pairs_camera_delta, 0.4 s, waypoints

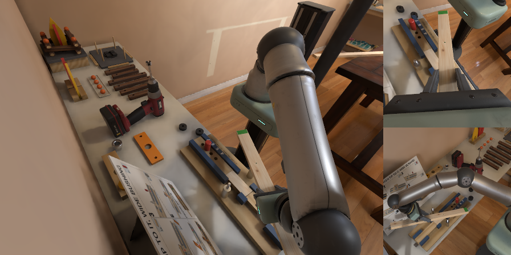R 197 163 488, 6 7 100, 98 -18 -5, 37. Base. Camera 588, 8 -70 -71

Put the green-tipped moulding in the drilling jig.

position x=+18 y=+14 z=+9 rotation rx=+5.5 ry=-19.8 rz=-14.1 grip=-10 | base forward=+0 left=+0 turn_left=+0.0
